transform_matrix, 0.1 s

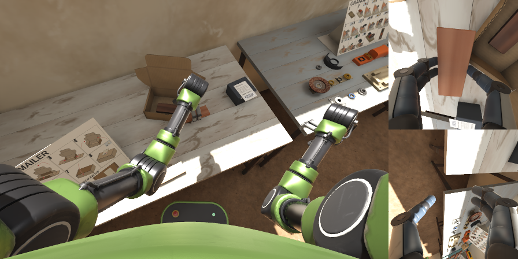R 454 -499 142, 43 0 -91, 75 55 35, 68, tips 0 -43 145, 12 42 147, -12 42 147. L 564 15 121, -17 -7 -98, 92 36 -18, 49, tips 0 32 145, 12 -34 146, -12 -34 146. Base. Camera 96 -1 902, 44 1 -90, 2 -100 0
right matrix: -0.502 0.753 0.425 0.454 0.833 0.554 0.002 -0.499 -0.234 0.355 -0.905 0.142; gripper: 0.068; thumb: 0.000 -0.043 0.145; index: 0.012 0.042 0.147; middle: -0.012 0.042 0.147
left matrix: -0.366 0.916 -0.166 0.564 0.930 0.360 -0.070 0.015 -0.005 -0.180 -0.984 0.121; gripper: 0.049; thumb: 0.000 0.032 0.145; index: 0.012 -0.034 0.146; middle: -0.012 -0.034 0.146
base: 0.000 0.000 0.000

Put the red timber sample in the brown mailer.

right matrix: -0.502 0.754 0.424 0.454 0.833 0.554 0.001 -0.499 -0.234 0.354 -0.906 0.142; gripper: 0.069; index: 0.012 0.043 0.147; middle: -0.012 0.043 0.147
left matrix: -0.220 0.971 -0.098 0.614 0.975 0.216 -0.044 0.083 -0.021 -0.105 -0.994 0.124; gripper: 0.034; thumb: 0.000 0.008 0.138; index: 0.012 -0.012 0.141; middle: -0.012 -0.012 0.141
